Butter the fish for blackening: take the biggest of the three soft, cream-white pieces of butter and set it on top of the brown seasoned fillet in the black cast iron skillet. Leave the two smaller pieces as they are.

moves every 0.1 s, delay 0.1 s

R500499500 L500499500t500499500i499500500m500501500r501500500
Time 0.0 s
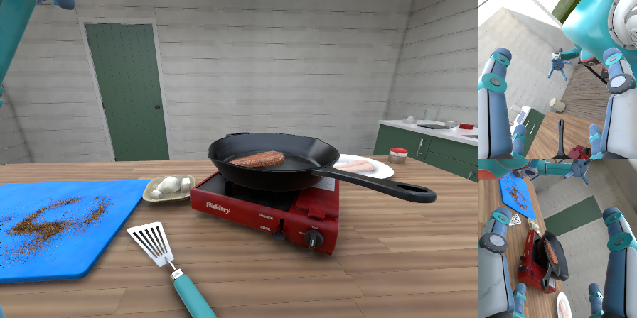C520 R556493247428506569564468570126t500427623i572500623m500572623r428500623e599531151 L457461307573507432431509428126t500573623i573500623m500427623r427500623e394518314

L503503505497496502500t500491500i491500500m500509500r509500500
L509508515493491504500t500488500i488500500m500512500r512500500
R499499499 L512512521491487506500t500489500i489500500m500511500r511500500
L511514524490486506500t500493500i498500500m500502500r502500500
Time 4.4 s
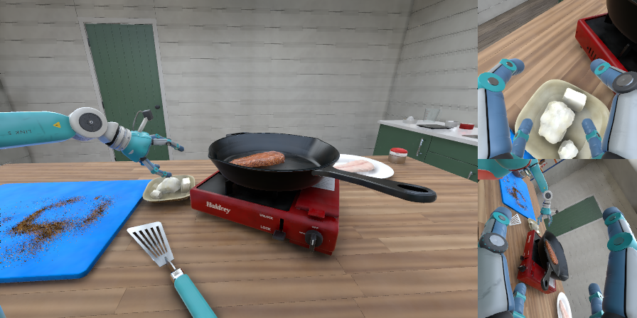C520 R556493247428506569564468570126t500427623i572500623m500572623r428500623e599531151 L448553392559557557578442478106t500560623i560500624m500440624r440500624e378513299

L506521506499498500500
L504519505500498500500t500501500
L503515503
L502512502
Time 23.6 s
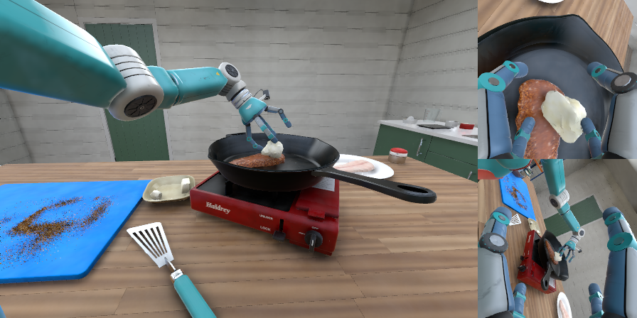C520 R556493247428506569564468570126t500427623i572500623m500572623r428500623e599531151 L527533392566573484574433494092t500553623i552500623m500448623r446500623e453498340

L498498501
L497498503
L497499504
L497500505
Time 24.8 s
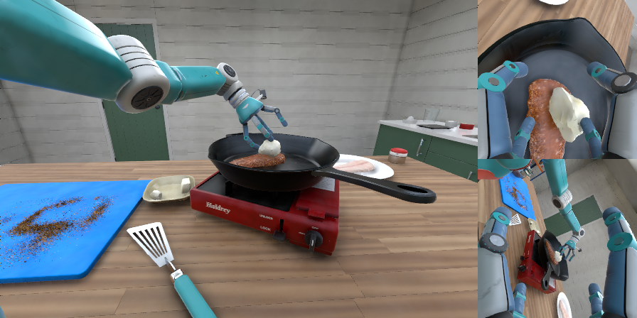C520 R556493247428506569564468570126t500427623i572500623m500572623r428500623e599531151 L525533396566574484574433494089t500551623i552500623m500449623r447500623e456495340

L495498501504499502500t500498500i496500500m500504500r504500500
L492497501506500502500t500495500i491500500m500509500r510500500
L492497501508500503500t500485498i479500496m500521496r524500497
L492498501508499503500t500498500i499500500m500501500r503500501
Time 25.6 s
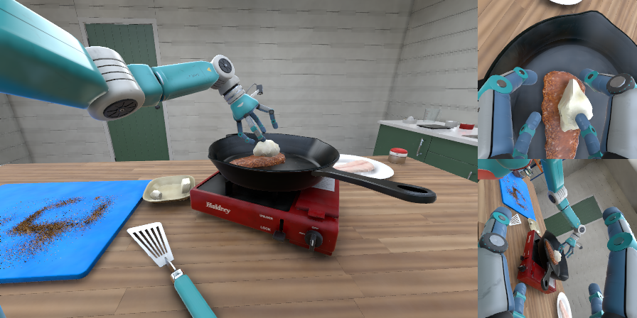C520 R556493247428506569564468570126t500427623i572500623m500572623r428500623e599531151 L518533398559581502580443481069t500542623i540500623m500460623r456500623e442499340

L493502501508500504500t500497500i497500500m500503500r503500500
L494504501507499503500i498500500m500502500r502500500
L494505500506499502500t500490499i486500497m500514497r513500498
Lt500498501i501500500m500499500r500500501
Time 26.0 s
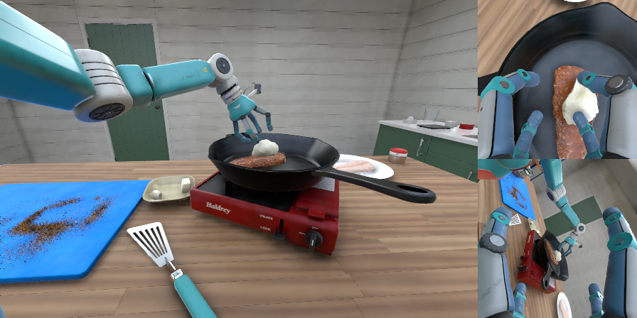C520 R556493247428506569564468570126t500427623i572500623m500572623r428500623e599531151 L515534398555583510582448477052t500535622i531500622m500469622r469500621e437500340

L499502499
Lr491500502
Lt500502500r491500502
hold
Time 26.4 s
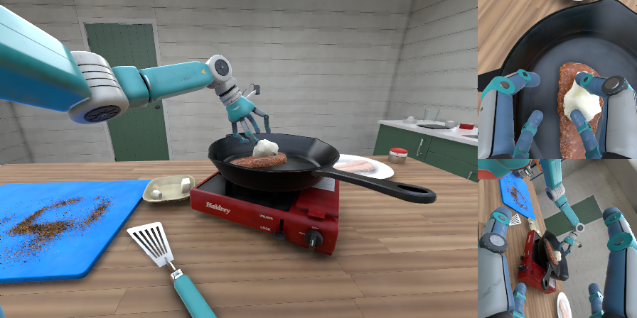C520 R556493247428506569564468570126t500427623i572500623m500572623r428500623e599531151 L515534398555583511582448477061t500538623i537500623m500463623r465500623e437500340

L500498500r492500501
L499497501r492500501
L498495501r492500501
L497494501e500501500
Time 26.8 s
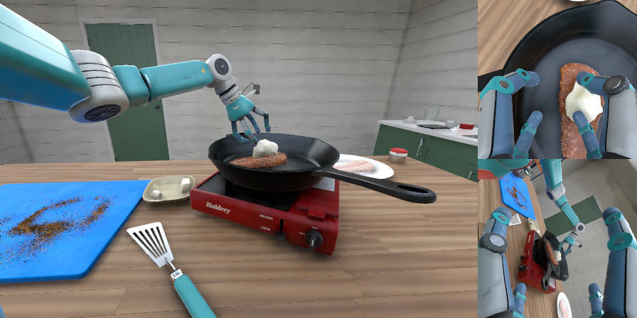C520 R556493247428506569564468570126t500427623i572500623m500572623r428500623e599531151 L515533399555583511582448477062t500538623i537500623m500463623r461500623e437499340

L496491502
L495490502r499500500
L496492502501500500500r504500499
Lr505500499
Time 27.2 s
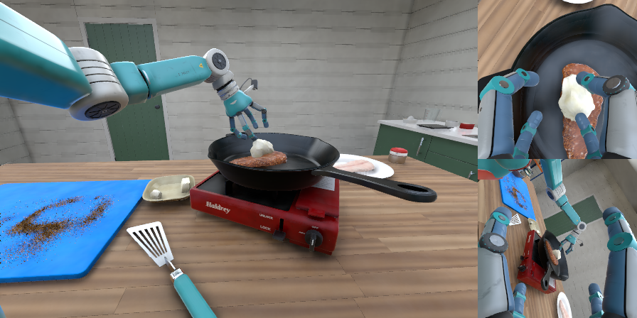C520 R556492247428506569564468570126t500427623i572500623m500572623r428500623e599531151 L513530400555583511582448476062t500538623i537500623m500463623r458500624e436498340

hold
hold
hold
hold
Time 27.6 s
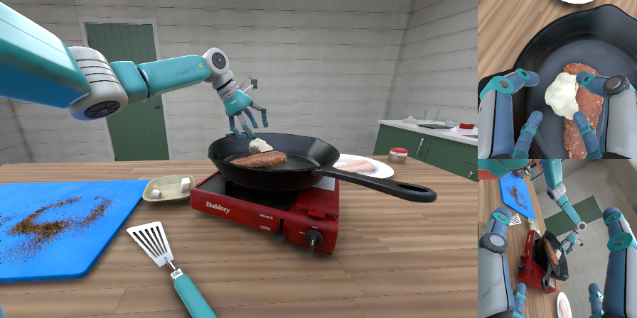C520 R556493247428506569564468570126t500427623i572500623m500572623r428500623e599531151 L513530400555583511582448476062t500538623i537500623m500463623r461500623e436498340

hold
hold
hold
L499495500498494503500t500503500i503500500m500497500r498500500
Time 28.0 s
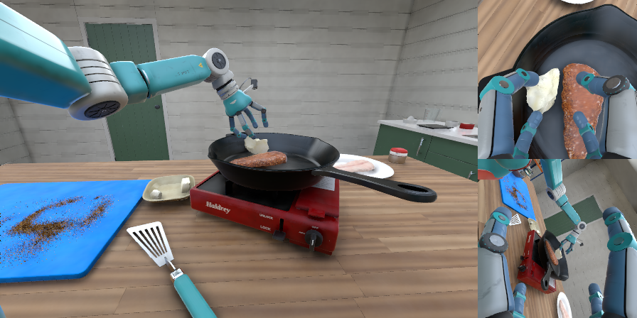C520 R556493247428506569564468570126t500427623i572500623m500572623r428500623e599531151 L513530400555583511582448476062t500538623i537500623m500463623r462500623e436498340

L498492500496487505500t500504500i505500500m500495500r496500500
L499492501496484506500t500505500i506500500m500494500r495500500
L499495501496483507500
L500496502496483507500t500505500i505500500m500495500r495500500
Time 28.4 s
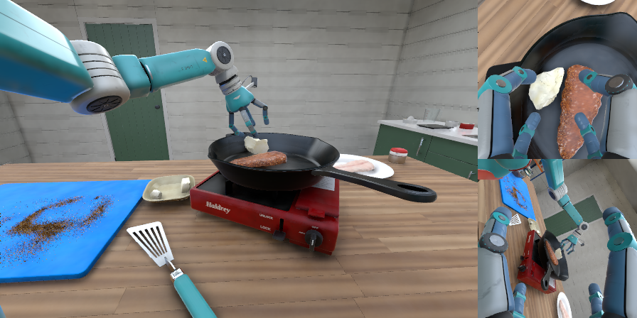C520 R556493247428506569564468570126t500427623i572500623m500572623r428500623e599531151 L512528401544588517589455498072t500543623i542500623m500458623r458500623e438495341

L501497503495483506500i504500500m500496500
L501498503495483506500t500505500i505500500m500494500r495500500
L501498502496484507500i504500500m500496500
L500498502496484507500t500505500i506500500m500494500r494500500
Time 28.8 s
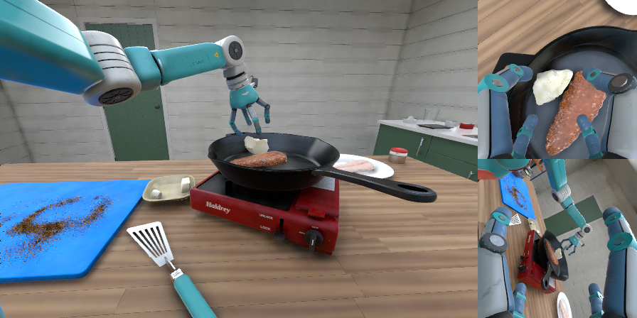C520 R556493247428506569564468570126t500427623i572500623m500572623r428500623e599531151 L512528402529594520590466527083t500548623i548500623m500452623r452500623e444492342

L500498502496483506500i504500500m500496500r496500500
L501499503496483506500t500505500i506500500m500494500r494500500
L501500504495483507500t500503500i503500500m500497500r497500500
L502501504495483507500t500506500i506500500m500494500r494500500
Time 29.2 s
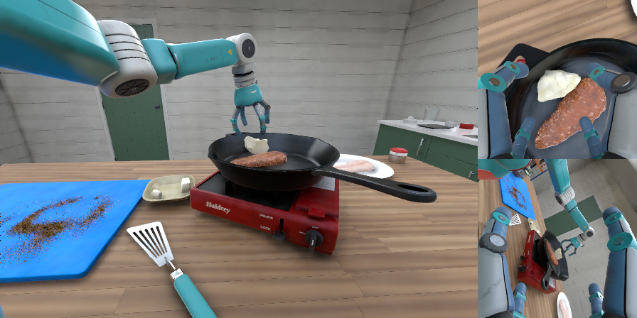C520 R556493247428506569564468570126t500427623i572500623m500572623r428500623e599531151 L513528404514597519583478551094t500553623i553500623m500447623r447500623e454488342

L502502504496485506500t500504500m500496500
L500501502498491504500
L499499500
L499498500
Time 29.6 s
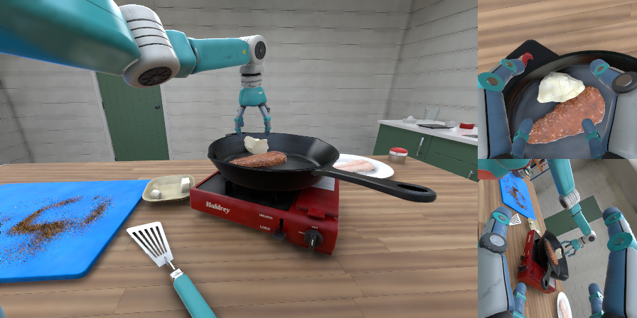C520 R556493247428506569564468570126t500427623i572500623m500572623r428500623e599531151 L512529405507598518577483561100t500557623i557500623m500443623r443500623e461485341

hold
hold
hold
Lt500503500i506500500m500497500r494500500
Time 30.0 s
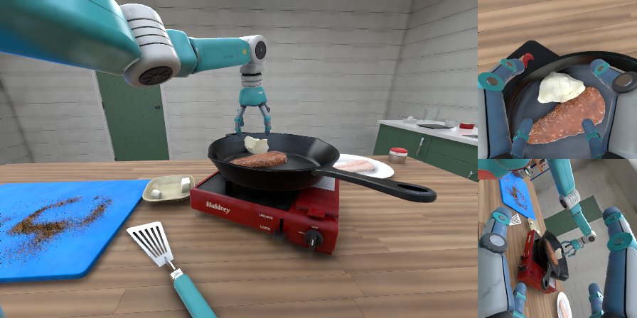C520 R556493247428506569564468570126t500427623i572500623m500572623r428500623e599531151 L513529405507598518578483561100t500557623i557500623m500443623r443500623e462484341

Lt500508501i517500497m500492501r483500497
Lt500512501i528500492m500488501r472500492
Lt500511500i528500490m500488500r471500489
Lt500508499i520500490m500492499r480500490
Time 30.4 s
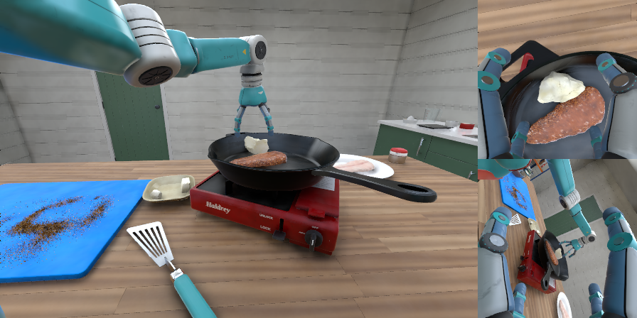C520 R556493247428506569564468570126t500427623i572500623m500572623r428500623e599531151 L513529405507598518578483561126t500570624i587500615m500429624r413500615e462484341

hold
Li506500495r493500495
Li504500497r496500497
Lt500496500i505500495m500504500r497500497
